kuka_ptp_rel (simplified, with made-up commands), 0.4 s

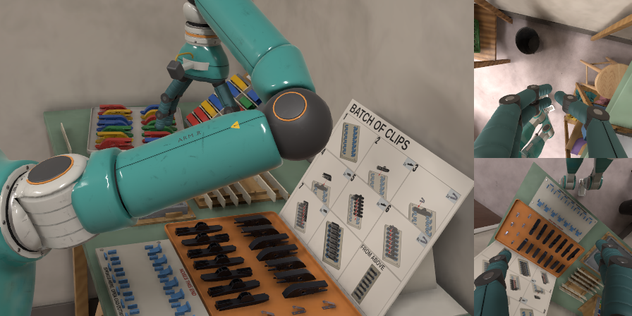R joints 131 88 -61 113 125 -113 -25, 382 -256 1112, 0 0 -100, 0 100 0, 126, tips 0 -75 146, 12 74 147, -12 74 147. L joints 124 94 -96 79 -75 95 -20, 505 497 960, -8 5 -100, 86 -50 -10, 3, tips 0 11 144, 12 -10 146, -12 -10 146. Torso joints 388. Base. Camera -559 -849 1545, 80 45 -40, 50 -86 5

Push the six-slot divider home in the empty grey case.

R: PTP_REL {A1 0.04, A2 -0.14, A3 -0.01, A4 -0.03, A5 -0.01, A6 -0.02, A7 0.11}
L: PTP_REL {A1 -0.03, A2 0.01, A3 0.00, A4 -0.07, A5 0.02, A6 -0.01, A7 -0.08}
L: GRIP(8.5)
SET_base({forward 7.4, left 45.1, turn_left -5.49})
